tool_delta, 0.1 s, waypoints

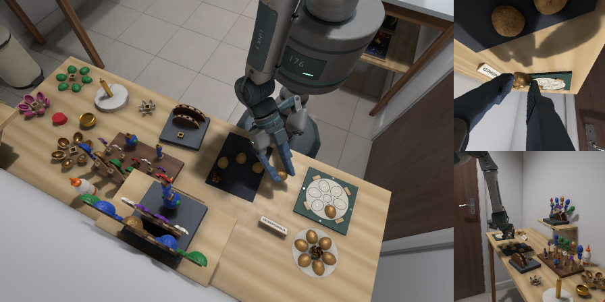R 185 637 256, 42 65 -64, 87 -8 49, 30. Base. Camera 699, 2 89 45, 100 -3 0

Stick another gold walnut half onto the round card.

R482513523477503481493 B500501500
